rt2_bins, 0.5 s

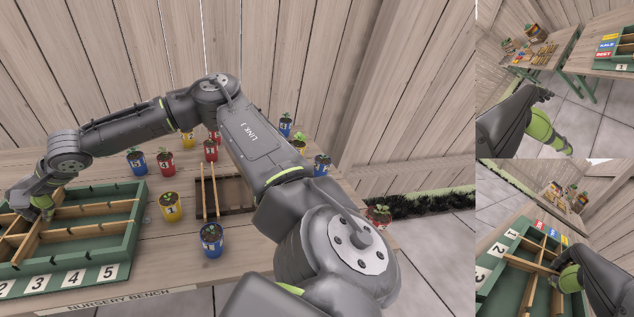R 607 -98 881, 13 11 -99, 85 50 17, 4, tips 15 40 123, 21 56 125, 3 62 126, -10 40 66, -22 39 60. L 452 329 1037, 1 -1 -100, -100 -9 0, 96, tips 15 12 123, 21 -106 124, 4 -106 125, -13 -107 122, -28 -104 102. Base. Head -59 38. Camera 67 -73 1286, 41 -68 -61, -85 -52 0

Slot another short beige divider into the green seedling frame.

0 128 128 126 128 128 128 254 129 133 127 128 128 128 128 128 128 128 128 128 128 128 128 128 128 128 128 128 128 0 128 128 128 128 128 128 128 128 128 128 128 128 128 128 128 128 128 128 128 128
